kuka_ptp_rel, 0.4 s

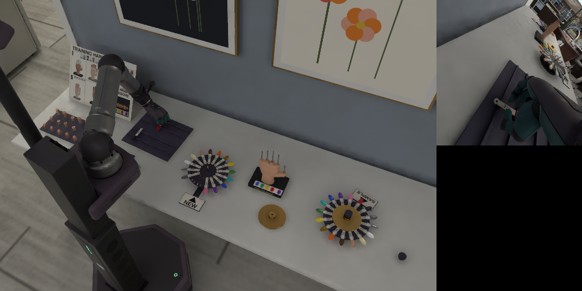R joints -33 78 0 68 141 -59 -36, 540 184 21, -1 1 -100, 12 -99 -1, 6, tips 18 32 107, 18 62 108, 6 43 74, -10 40 66, -21 39 60. Torso joints 813. Base. Camera -384 -880 1501, 50 39 -78, 57 -82 -4

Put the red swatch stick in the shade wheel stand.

PTP_REL {A1 0.62, A2 0.74, A3 1.03, A4 -0.56, A5 -1.27, A6 -0.27, A7 0.67}
GRIP(5.4)
